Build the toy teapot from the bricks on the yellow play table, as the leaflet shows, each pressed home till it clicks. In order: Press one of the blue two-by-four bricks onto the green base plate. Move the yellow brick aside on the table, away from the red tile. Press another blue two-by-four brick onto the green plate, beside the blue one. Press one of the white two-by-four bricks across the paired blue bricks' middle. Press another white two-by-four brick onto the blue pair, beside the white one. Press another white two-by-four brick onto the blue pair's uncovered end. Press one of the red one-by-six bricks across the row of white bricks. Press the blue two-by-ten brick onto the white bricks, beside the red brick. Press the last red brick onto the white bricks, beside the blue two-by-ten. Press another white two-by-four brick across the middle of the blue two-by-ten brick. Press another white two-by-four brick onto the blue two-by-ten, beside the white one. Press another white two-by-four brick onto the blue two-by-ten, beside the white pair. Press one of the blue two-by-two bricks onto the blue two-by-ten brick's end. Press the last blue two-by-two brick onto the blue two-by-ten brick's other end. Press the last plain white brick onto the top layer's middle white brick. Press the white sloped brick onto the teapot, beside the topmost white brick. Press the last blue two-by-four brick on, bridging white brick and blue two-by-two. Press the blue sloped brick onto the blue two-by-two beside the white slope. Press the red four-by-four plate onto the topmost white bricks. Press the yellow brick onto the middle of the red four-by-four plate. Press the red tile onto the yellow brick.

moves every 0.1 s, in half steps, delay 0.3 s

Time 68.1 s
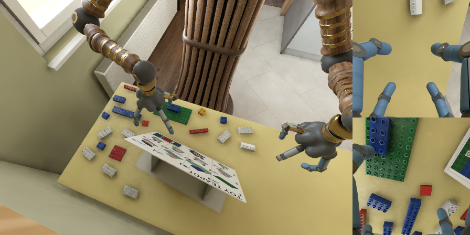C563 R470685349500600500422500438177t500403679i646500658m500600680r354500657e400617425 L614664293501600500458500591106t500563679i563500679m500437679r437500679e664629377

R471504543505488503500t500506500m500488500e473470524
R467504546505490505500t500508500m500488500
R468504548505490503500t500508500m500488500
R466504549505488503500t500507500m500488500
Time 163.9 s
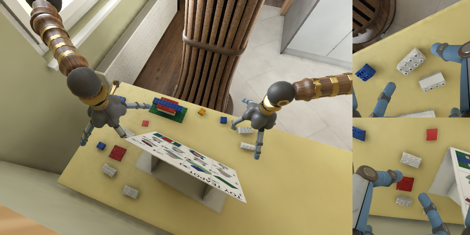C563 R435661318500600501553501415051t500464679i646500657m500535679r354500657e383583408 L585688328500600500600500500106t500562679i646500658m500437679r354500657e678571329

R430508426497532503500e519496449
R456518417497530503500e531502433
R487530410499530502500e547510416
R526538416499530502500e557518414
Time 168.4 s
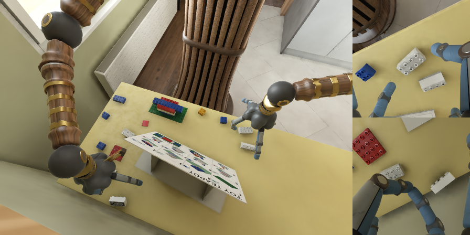C563 R428677272500600499487499401000t500491672i626500672m500504668r374500671e408589371 L585688328500600500600500500106t500562679i646500658m500437679r354500657e679571329

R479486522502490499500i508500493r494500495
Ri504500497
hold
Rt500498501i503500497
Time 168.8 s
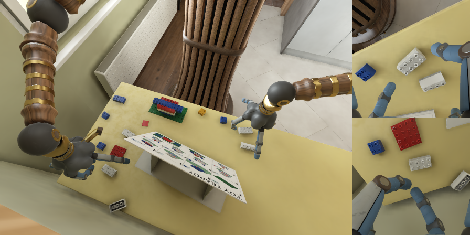C563 R414670282500600499506499400007t500486677i643500660m500513677r358500661e395584384 L585688328500600500600500500106t500562679i646500658m500437679r354500657e679571329

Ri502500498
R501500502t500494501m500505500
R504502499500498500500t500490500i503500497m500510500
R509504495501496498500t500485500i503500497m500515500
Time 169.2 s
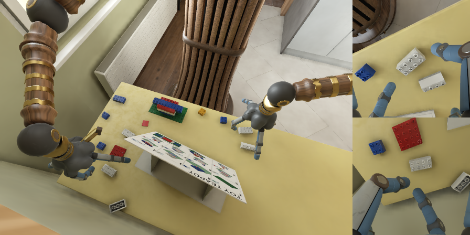C563 R414670282500600500506500400015t500483678i645500659m500517679r354500658e395584384 L585688328500600500600500500106t500562679i646500658m500437679r354500657e678571329

R512506492501496498500t500483500m500518500
R512508492501496498500t500482500m500519500
R512508492501496498500t500482500m500520500
R514508490504494499500t500482500m500520500
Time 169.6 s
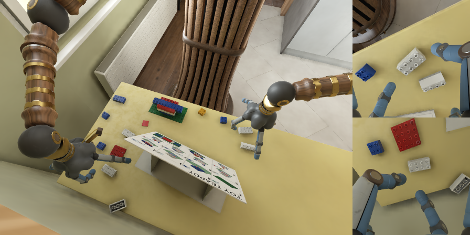C563 R415671281501600501508501400037t500471679i644500660m500528679r354500658e396584383 L585688328500600500600500500106t500562679i646500658m500437679r354500657e678571329

R516508489504494499500t500482500m500520500
R518510489501494498500t500482500m500519500
R518512489501494498500t500482500m500519500
R516510489503494497500t500482500m500519500
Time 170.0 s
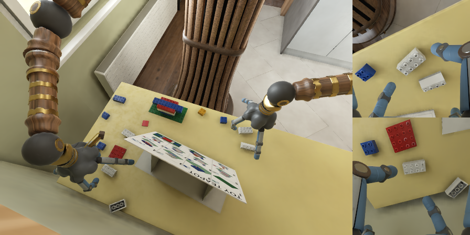C563 R419673279502600503512503401083t500448679i644500660m500551679r354500658e399585379 L585688328500600500600500500106t500562679i646500658m500437679r354500657e678571329

R518510489503494497500t500482500m500519500
R518512489503494497500t500482500m500519500
R518512489503494497500t500482500m500519500
R516512489501494498500t500484500m500519500
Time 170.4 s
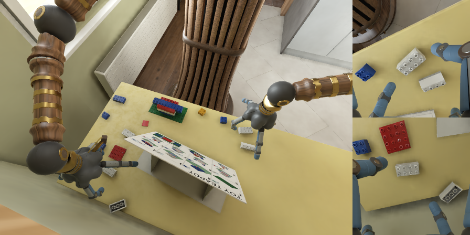C563 R422676276504600506517505402128t500426679i644500660m500573679r354500658e404586374 L585688328500600500600500500106t500562679i646500658m500437679r354500657e678571329

R516512489501494498500t500486500m500518499
R516512491501496498500t500489500m500512500
R514510492501496498500t500491500
R512510492502496499500m500502500
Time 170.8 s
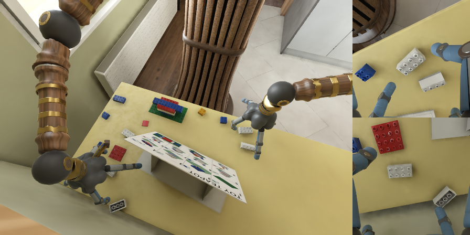C563 R426679273506599509522507403173t500404679i644500660m500597679r354500658e409587369 L585688328500600500600500500106t500562679i646500658m500437679r354500657e678571329

R510510493502496499500t500499500
R509510495e518496483
R504510499
R500508500
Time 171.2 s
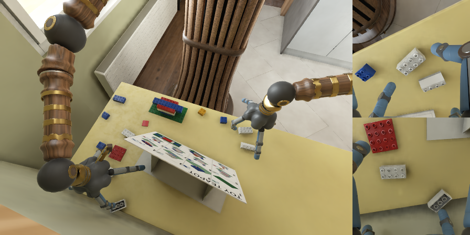C563 R430682271507599511525509404193t500393679i644500660m500606679r354500658e414587365 L585688328500600500600500500106t500562679i646500658m500437679r354500657e678571329

R501506502
R501506502
R501506502
R499508502
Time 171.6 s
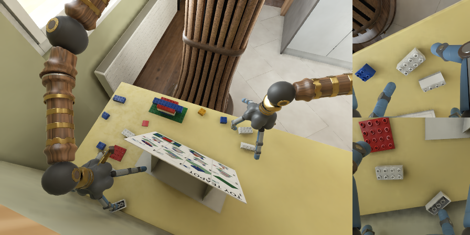C563 R431684270508599511526509404192t500394679i644500660m500606679r354500658e416587363 L585688328500600500600500500106t500562679i646500658m500437679r354500657e679571329

R499514504
R499518504
R499514502
R499508504
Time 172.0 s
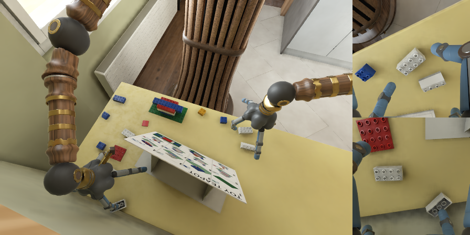C563 R431686270508599511526509404192t500394679i644500660m500606679r354500658e417588363 L585688328500600500600500500106t500562679i646500658m500437679r354500657e679571329

R499504511
R498502521m499500500
R496502532
R499502542
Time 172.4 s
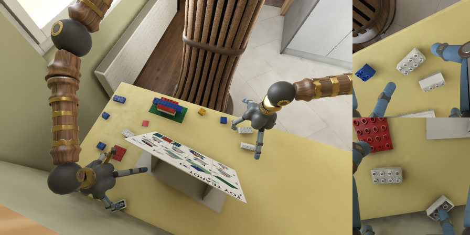C563 R431689270508599510526508404192t500394679i644500660m500606679r354500658e418590363 L585688328500600500600500500106t500562679i646500658m500437679r354500657e679571329

R498502546m500497501
R497500549e475504530
R497500549m500496502
R496500547m500496502
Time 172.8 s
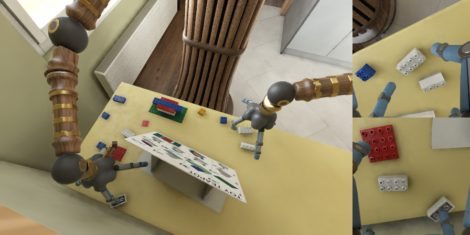C563 R431689277508599510526508404194t500394679i644500660m500608678r354500658e412592369 L585688328500600500600500500106t500562679i646500658m500437679r354500657e678571329

R497502542m500496502
R497502534
R498502523
R500498515m500495501
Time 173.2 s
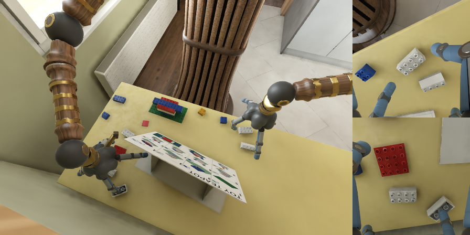C563 R430689286507599510526507404193t500394679i644500660m500607679r354500658e405593378 L585688328500600500600500500106t500562679i646500658m500437679r354500657e678571329

R500490508
R501478504
R501468502m500499500
R499470502m500502500e494482493
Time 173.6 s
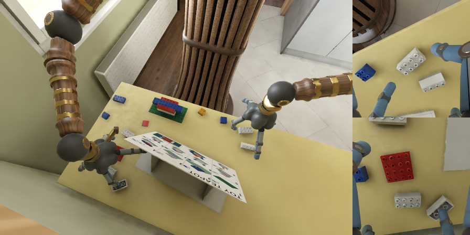C563 R430688290508599510526508404191t500394679i644500660m500605679r354500658e402595383 L585688328500600500600500500106t500562679i646500658m500437679r354500657e678571329

R499482502m500503499
hold
hold
hold
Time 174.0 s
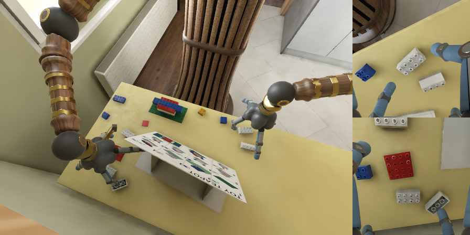C563 R430683290507599511526509404190t500394679i644500660m500604680r354500658e401592383 L585688328500600500600500500106t500562679i646500658m500437679r354500657e678571329

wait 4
R498498501t500505500i502500498m500495500
R495498495t500511500m500489500
R489498491t500512500m500488500
R484500488498500501500t500509500i503500497m500488500
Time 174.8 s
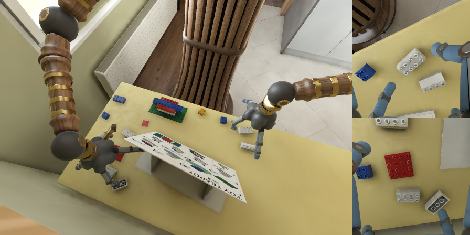C563 R430683290508599511526509404191t500394679i644500660m500605679r354500658e400591382 L585688328500600500600500500106t500562679i646500658m500437679r354500657e678571329

R481500483496500501500t500505500m500488500
R481498476495500504500t500504499m500488500
R485496469495502504500t500505499m500488500
R492498463495502504500t500507500m500488500
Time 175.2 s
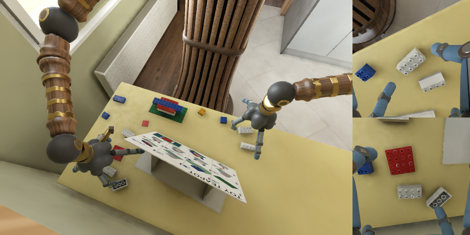C563 R427683288507599511526508404164t500408679i642500661m500591679r354500658e401591381 L585688328500600500600500500106t500562679i646500658m500437679r354500657e678571329

R501498460495500504500t500508500m500488500
R516498460495500504500t500509500m500488500e527490463
R527498463493500504500t500509500m500488500e526490466
R533498468493500506500t500508500m500488500
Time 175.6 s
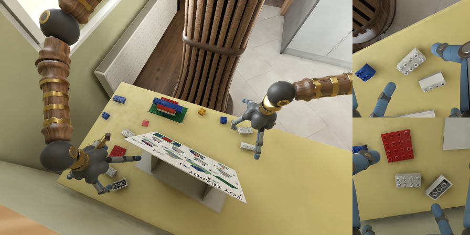C563 R424683280505600507525506403143t500414679i642500661m500577679r354500658e404590376 L585688328500600500600500500106t500562679i646500658m500437679r354500657e678571329

R535502469493500504500t500508500m500488500
R534506472495502504500t500508500m500488500
R527510478495502504500t500511500m500488500
R520512484t500512500m500488500
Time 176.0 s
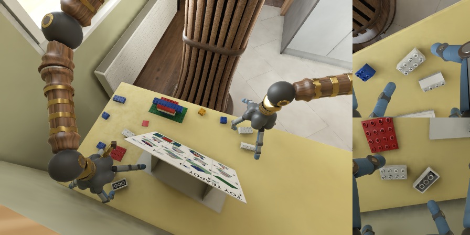C563 R430683271502600503525503403118t500425679i642500661m500563679r354500658e409588370 L585688328500600500600500500106t500562679i646500658m500437679r354500657e678571329

R510512493496500501500t500512500m500488500
R506510498t500512500m500488500
R502508501t500512500m500488500
R501508502t500512500m500495500
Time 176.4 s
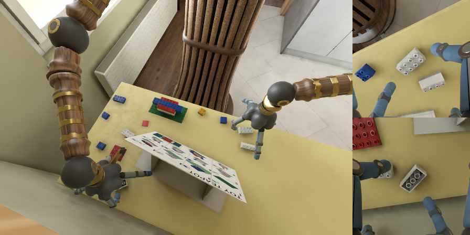C563 R436686266500600501524501403091t500438679i642500661m500549679r354500658e415589365 L585688328500600500600500500106t500562679i646500658m500437679r354500657e678571329

Rt500512500m500494500
Rt500512500m500497500
Rt500502499m500498499
Rt500507497i502500498m500487495r502500501
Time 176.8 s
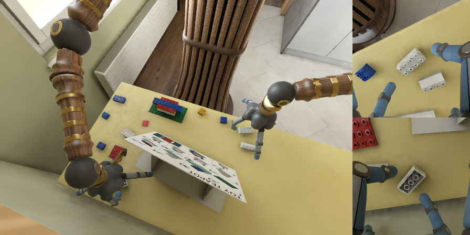C563 R436688266500600500524500403065t500453679i642500661m500538679r354500658e416590365 L585688328500600500600500500106t500562679i646500658m500437679r354500657e678571329

Rt500502500i504500496m500499500r500500499
Rm500501501r499500499
Rt500501502
R499508502t500501499m500499499r499500500
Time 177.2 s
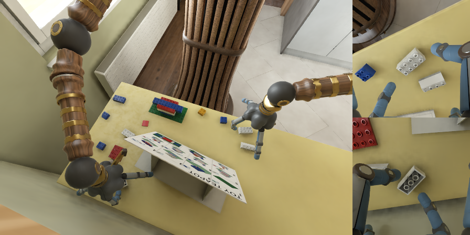C563 R437688266500600500524500403049t500461677i641500662m500530677r356500659e416591365 L585688328500600500600500500106t500562679i646500658m500437679r354500657e678571329

R499526502t500509496i501500499m500487494r506500505
R499534502t500502500i505500496m500501500r501500501
R499528502r499500499
R499518502i505500496r495500496
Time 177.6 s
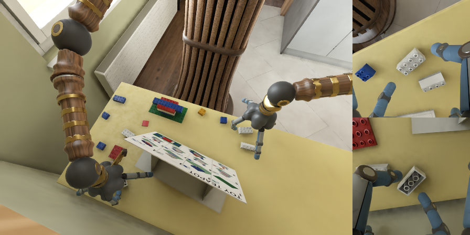C563 R436689265500600500524500403049t500464678i641500662m500533678r353500657e416591365 L585688328500600500600500500106t500562679i646500658m500437679r354500657e678571329

Ri504500496r496500496
Ri502500498r498500498
hold
hold
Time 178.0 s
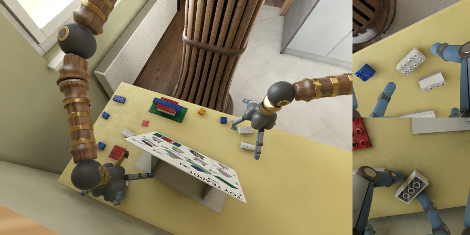C563 R436695265500600500524500403048t500465679i644500659m500534678r355500659e419594364 L585688328500600500600500500106t500562679i646500658m500437679r354500657e678571329

R501500502t500505500m500496500 L487490504501496498500t500495500m500505500
Rt500511500m500490500 L474484503505492495500
Rt500512500m500489500 L470480504508486492500t500495500m500505500
Rt500512500m500489500 L469480502511478489500t500497499m500505499r501500501
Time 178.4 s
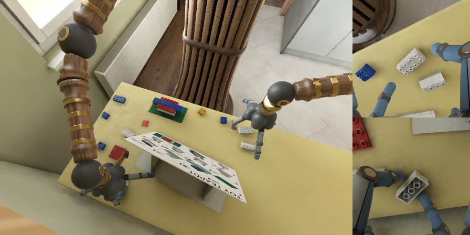C563 R436695265500600500524500403049t500465679i646500658m500534678r354500657e419594364 L585688328500600500600500501105t500562679i646500658m500437679r354500657e678571329

Rt500503498m500496498 L469480502515474487500t500490498i495500504m500514497r505500505
R499496502t500513492i495500504m500481489r505500504 L468480503518474489500t500497499i500500501m500504499r501500501
R499484502t500523484i493500506m500466476r507500506e498488492 L469480502520472488500t500501501i501500499m500499501r499500499
R497466503t500528481i492500506m500460471r508500506 L470482504520472488500r498500498
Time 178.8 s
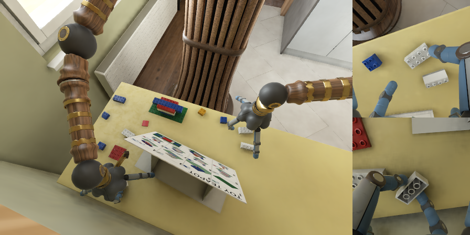C563 R436695265500600500524500403028t500477680i646500658m500525680r354500657e419594364 L579683329506599508599493514093t500557679i646500658m500443679r354500657e672574323

R488446508499498498500t500527482i492500506m500462472r508500506 L469482502520474490500m500496501
R475432515496498495500i492500506m501462473r508500506 L469480502521472492500
R459422524492498486500t500526483i492500505r508500505e438480546 L470480504521472492500
R446416530488498478500i492500505r508500505e430484563 L469480502521474494500
